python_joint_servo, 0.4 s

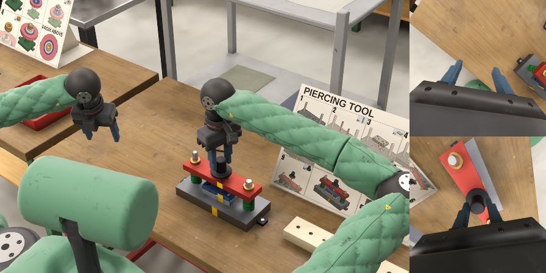R joints 94 19 -81 105 -84 99 -160, 665 113 144, 0 0 -100, -92 39 0, 37. L joints 96 81 -75 133 -92 99 71, 569 430 182, 28 10 -96, 36 -93 0, 68. Torso joints 544. Camera -406 -551 1149, 67 45 -59, 52 -85 -4
right.servo_j([1.647, 0.328, -1.419, 1.832, -1.466, 1.720, -2.795])
right.gripper.move(0.037)
left.servo_j([1.668, 1.416, -1.309, 2.318, -1.609, 1.725, 1.242])
left.gripper.move(0.068)
torso.move(0.544)

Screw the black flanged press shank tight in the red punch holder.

right.servo_j([1.646, 0.327, -1.418, 1.831, -1.465, 1.722, -2.812])
right.gripper.move(0.019)
